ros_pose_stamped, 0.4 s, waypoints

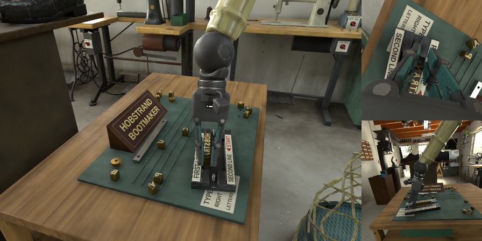R 641 268 71, -4 34 -94, 99 13 0, 17. Base. Camera 585 729 432, 22 -84 -50, -97 -25 0
pose: {position: {x: 0.6407, y: 0.2678, z: 0.0707}, orientation: {x: -0.651, y: -0.739, z: -0.114, w: 0.129}}
gripper: {position: 0.0171}
base: {forward: 0.0000, left: 0.0000, turn_left: 0.000}

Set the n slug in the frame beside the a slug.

pose: {position: {x: 0.6442, y: 0.2643, z: 0.0610}, orientation: {x: -0.651, y: -0.739, z: -0.115, w: 0.128}}
gripper: {position: 0.0113}
base: {forward: 0.0001, left: 0.0000, turn_left: 0.001}
